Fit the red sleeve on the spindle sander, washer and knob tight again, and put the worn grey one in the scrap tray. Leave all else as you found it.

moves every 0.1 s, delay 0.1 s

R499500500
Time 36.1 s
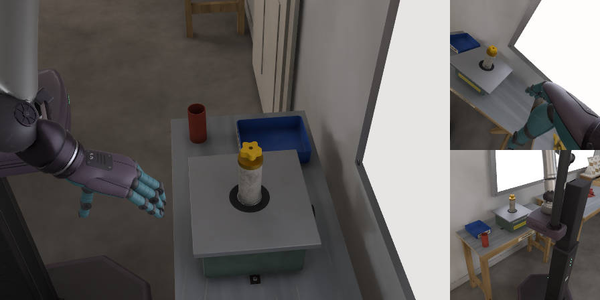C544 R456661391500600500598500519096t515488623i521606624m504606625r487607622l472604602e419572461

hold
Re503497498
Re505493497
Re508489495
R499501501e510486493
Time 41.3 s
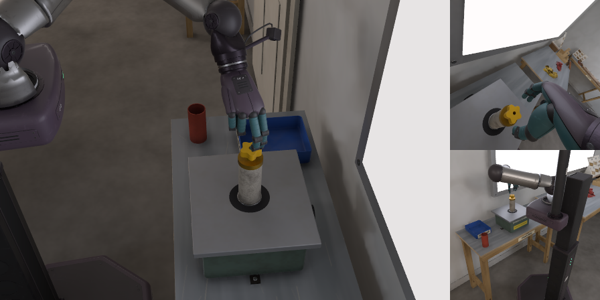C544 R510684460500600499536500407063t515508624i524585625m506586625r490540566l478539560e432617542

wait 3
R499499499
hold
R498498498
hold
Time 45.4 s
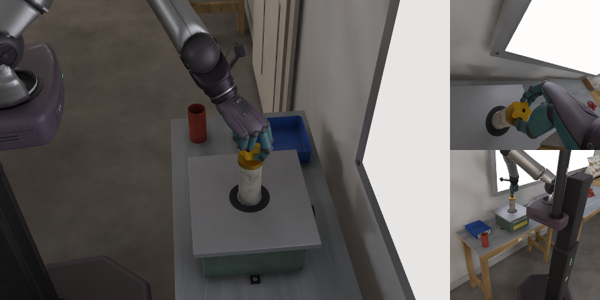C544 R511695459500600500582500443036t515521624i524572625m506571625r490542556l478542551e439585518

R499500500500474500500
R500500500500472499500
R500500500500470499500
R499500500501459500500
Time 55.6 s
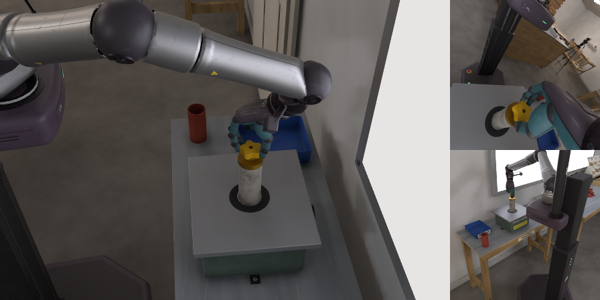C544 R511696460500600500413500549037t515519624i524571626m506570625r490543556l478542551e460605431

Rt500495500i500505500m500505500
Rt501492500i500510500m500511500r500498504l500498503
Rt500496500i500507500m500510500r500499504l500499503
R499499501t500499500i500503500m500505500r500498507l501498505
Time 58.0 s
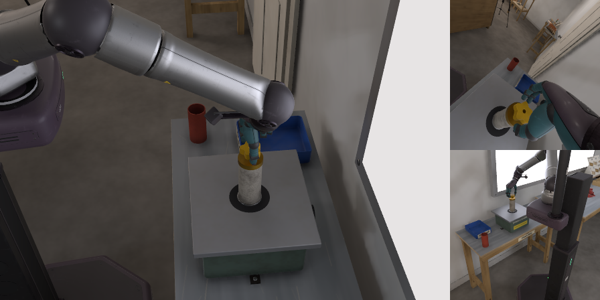C544 R511695460500600499498501600054t515512624i524581626m506581625r490541566l478539560e446594420

R498499499501570499500
R498499499500570499500
R498499499500570500500
R498499500500570500500
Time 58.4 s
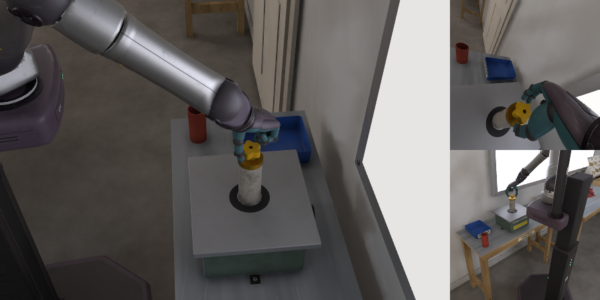C544 R511695460500600500570500571054t515512624i524581626m506581625r490541566l478539560e436582420

R498499499499570499500e508467562
R498499499499569499500
R498499498498567499500
R498498498498564499500e517488576
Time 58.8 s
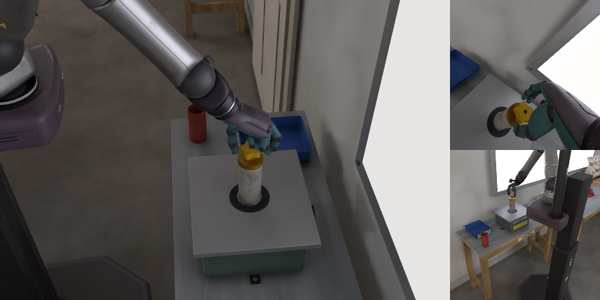C544 R511696460499600501600501499054t515512624i524581626m506581625r490541566l478539560e437571438

R499497498498563499500
R498498499499564500500
R497499500499567501500
R496501501500569501500
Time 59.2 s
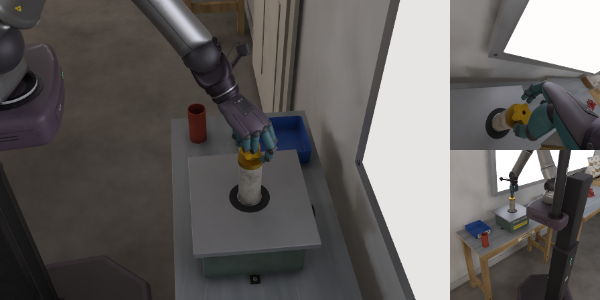C544 R512695459501600500573499432054t515512624i524581626m506581625r490541566l478539560e443569459

R496501502500569501500
R496501502500569501500
R497500502500569501500
R497500502501570501500
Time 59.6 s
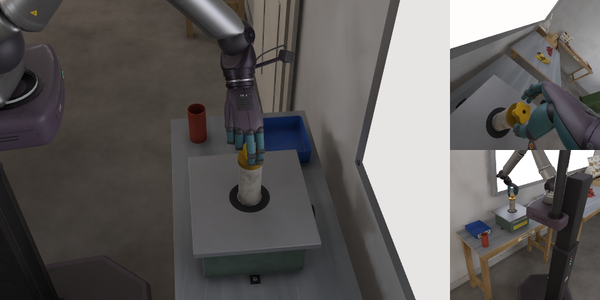C544 R511695459501600500502500400054t515512624i524581626m506581625r490541566l478539560e451576465

R498500502501570501500
R499500502501570501500
R499500501501566501500t500505500i500495500m500495500e522540472
R499500501500554501500e515535463
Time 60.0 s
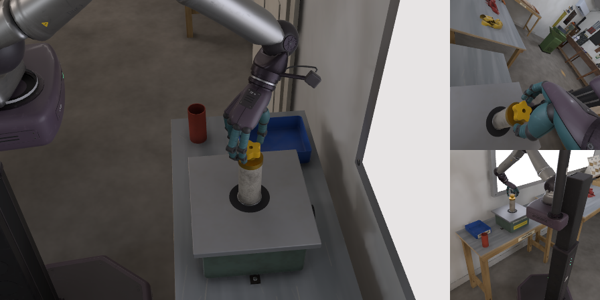C544 R511695459501600499429500429053t515513624i524581626m506581625r490541566l478539560e460587464

R499500499500538501500t500505500i500495500m500495500
R499499499500521500500t500504500i500494500m500495500
R499499500501506500500t500504500i500494500m500495500
R499499500501489500500t500499500i500494500m500495500
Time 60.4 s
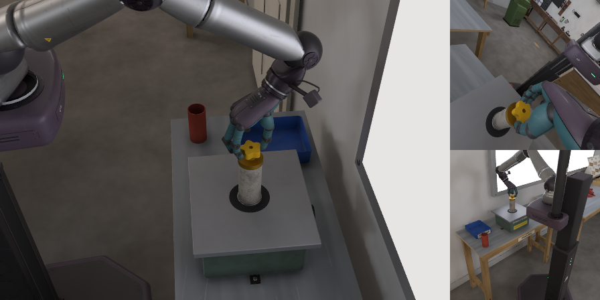C544 R511695459500600499407499463042t515518624i524574626m506575625r490541566l478539560e464596455

R499500500501474500500t500501500i500498500m500499500
R500500501500458500500t501510499i499495499m500497499r500500498l500501499
R500499501500445500500t501519497i499492498m500494498r500500497l501500497
R499499500500437500500t501521495i499490497m500491497r500500497l501501497
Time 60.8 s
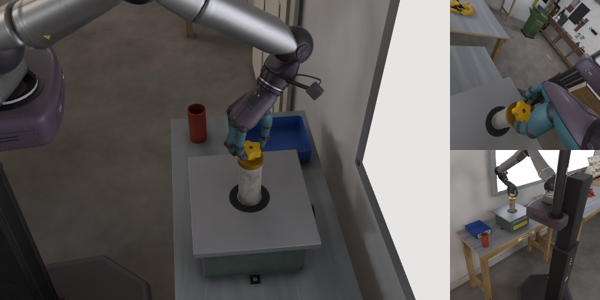C544 R511695459500600500422500437038t516519625i524572626m506572625r490541565l478539559e463594456

R499499500500434500500i499489497r500500497e479467507
R499499500499433500500t500521495i499487497m500489497r500500497l501501498
R499499500499433500500r500500497l500500498
R499498500500433500500r500500497l500500498
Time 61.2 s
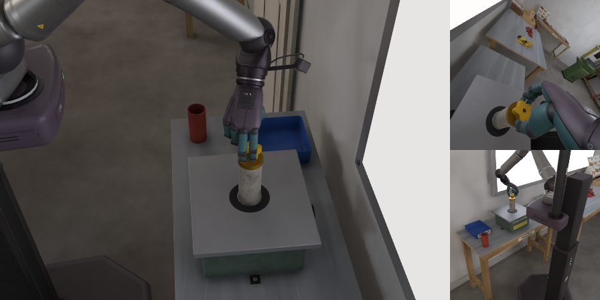C544 R511695459500600500487500401036t515520624i524571625m506572625r490541561l479540555e457584458

R499498500500433500500
R499499500500433500500t502521495i498489498r500501497l500501498
R499499500500433500500
R499499501500433500500
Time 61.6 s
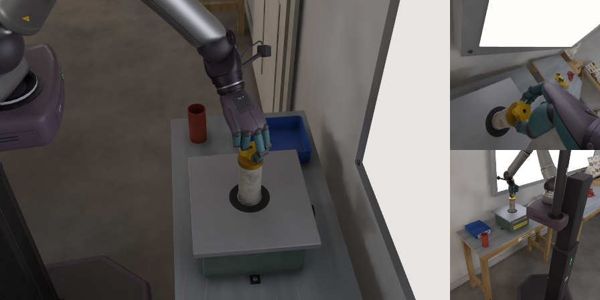C544 R511695459500600500560500420036t514519624i524571626m506571625r490541558l478541553e447574455

R499499501500433500500r500501498l500501498
R498499501501433500500
R498499500501433500500
R497499500501433500500
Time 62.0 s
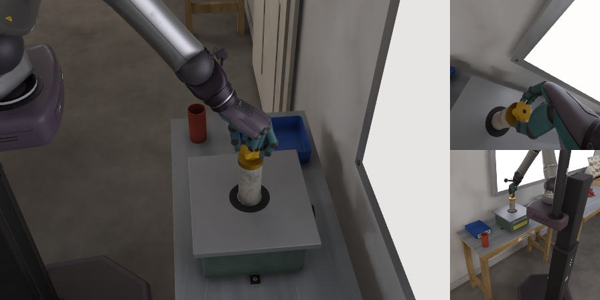C544 R511695460500600499599500485036t514519624i524570626m506571625r490542556l478542551e439569446

R498499500500433500500
R498499500500433500500e496527451
R498499500501433500500
R498499499501433500500
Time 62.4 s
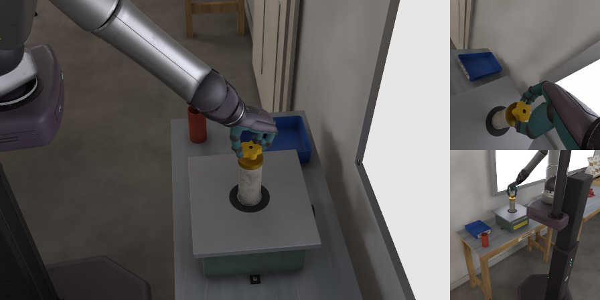C544 R511695460500600499581501559037t515519624i524570626m506571625r490542556l478542551e435575428

R498499499501433500500e522535485
R498500499501433500500
R498500500500433501500
R499500500500434501500
